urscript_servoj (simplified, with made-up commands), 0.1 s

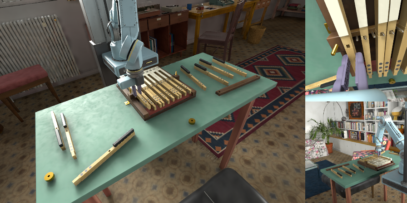R joints 5 40 -15 104 5 43 -40, 552 -137 72, 1 0 -100, 1 100 0, 11. Torso joints 520. Base. Camera 1089 -361 479, -68 37 -63, 53 85 -8
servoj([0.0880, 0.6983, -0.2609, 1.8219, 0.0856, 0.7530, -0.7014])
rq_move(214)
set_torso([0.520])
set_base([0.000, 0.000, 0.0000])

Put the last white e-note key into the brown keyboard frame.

servoj([0.0786, 0.7106, -0.2770, 1.8233, 0.1131, 0.7443, -0.7130])
rq_move(255)
set_base([0.000, 0.000, 0.0001])
